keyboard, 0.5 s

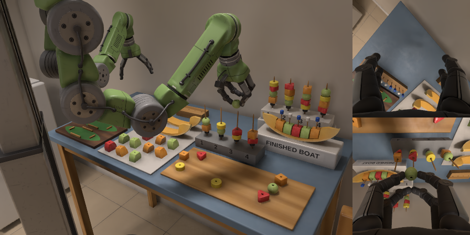R 172 369 893, 23 92 31, -80 0 61, 21, tips 19 -18 146, 18 19 146, -18 6 142, -18 -7 142. L -228 409 1408, 8 98 19, 99 -10 7, 126, tips 18 74 147, 18 -74 147, -18 -74 147, -18 74 147. Base. Camera 583, -3 43 90, 100 8 0

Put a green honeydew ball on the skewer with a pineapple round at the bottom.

R> d8 r5 w22 e1 x15
